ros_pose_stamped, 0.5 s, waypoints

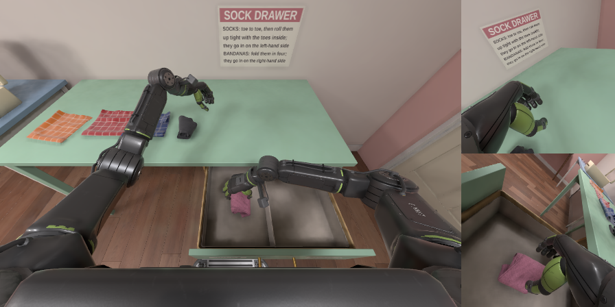R 350 -35 104, -1 -11 -99, 7 99 -11, 66, tips 15 6 124, 21 87 125, 4 88 125, -13 88 122, -27 86 110. L 683 96 319, 4 -37 -93, -92 36 -18, 29, tips 15 -25 124, 21 -69 125, 4 -69 126, -13 -70 122, -28 -71 109. Base. Head 0 52. Camera 99 0 721, 61 0 -79, 0 -100 0
right_pose: {position: {x: 0.3497, y: -0.0347, z: 0.1043}, orientation: {x: -0.038, y: -0.998, z: 0.055, w: 0.004}}
right_gripper: {position: 0.0657}
right_thumb: {thumb_x: 0.0145, thumb_y: 0.0065, thumb_z: 0.1243}
right_index: {index_x: 0.0213, index_y: 0.0868, index_z: 0.1252}
right_middle: {middle_x: 0.0038, middle_y: 0.0875, middle_z: 0.1250}
right_ring: {ring_x: -0.0130, ring_y: 0.0878, ring_z: 0.1216}
right_little: {little_x: -0.0270, little_y: 0.0862, little_z: 0.1100}
left_pose: {position: {x: 0.6833, y: 0.0962, z: 0.3193}, orientation: {x: 0.540, y: -0.820, z: 0.168, w: 0.088}}
left_gripper: {position: 0.0292}
left_thumb: {thumb_x: 0.0146, thumb_y: -0.0248, thumb_z: 0.1242}
left_index: {index_x: 0.0215, index_y: -0.0687, index_z: 0.1251}
left_middle: {middle_x: 0.0040, middle_y: -0.0693, middle_z: 0.1256}
left_ring: {ring_x: -0.0127, ring_y: -0.0696, ring_z: 0.1216}
left_little: {little_x: -0.0277, little_y: -0.0714, little_z: 0.1092}
base: {forward: 0.0000, left: 0.0000, turn_left: 0.000}
head: {pan: 0.000, tilt: 0.907}

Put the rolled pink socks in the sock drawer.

right_pose: {position: {x: 0.3495, y: -0.0238, z: 0.0733}, orientation: {x: -0.033, y: -0.996, z: 0.089, w: 0.002}}
right_gripper: {position: 0.0645}
right_thumb: {thumb_x: 0.0146, thumb_y: 0.0075, thumb_z: 0.1243}
right_index: {index_x: 0.0213, index_y: 0.0858, index_z: 0.1251}
right_middle: {middle_x: 0.0038, middle_y: 0.0861, middle_z: 0.1250}
right_ring: {ring_x: -0.0130, ring_y: 0.0868, ring_z: 0.1216}
right_little: {little_x: -0.0279, little_y: 0.0888, little_z: 0.1090}
left_pose: {position: {x: 0.6833, y: 0.0962, z: 0.3194}, orientation: {x: 0.540, y: -0.820, z: 0.168, w: 0.088}}
left_thumb: {thumb_x: 0.0148, thumb_y: -0.0253, thumb_z: 0.1243}
left_index: {index_x: 0.0214, index_y: -0.0688, index_z: 0.1251}
left_middle: {middle_x: 0.0041, middle_y: -0.0685, middle_z: 0.1255}
left_little: {little_x: -0.0277, little_y: -0.0710, little_z: 0.1092}
